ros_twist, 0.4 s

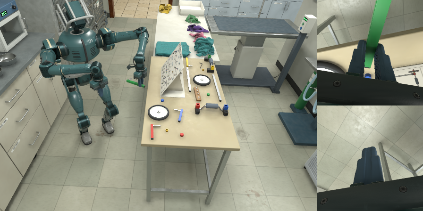R 523 -48 954, 0 1 -100, -25 97 1, 0. L 530 255 931, 3 1 -100, -47 88 0, 15. Base. Camera 1683 -395 1882, -61 44 -66, 55 83 4

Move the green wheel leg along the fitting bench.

right_twist: {linear: {x: 0.000, y: 0.000, z: 0.000}, angular: {x: 0.00, y: 0.00, z: 0.00}}
right_gripper: {position: 0.000}
left_twist: {linear: {x: 0.000, y: 0.000, z: 0.000}, angular: {x: 0.00, y: 0.00, z: 0.00}}
left_gripper: {position: 0.000}
cmd_vel: {linear: {x: -0.007, y: 0.011}, angular: {z: -0.227}}
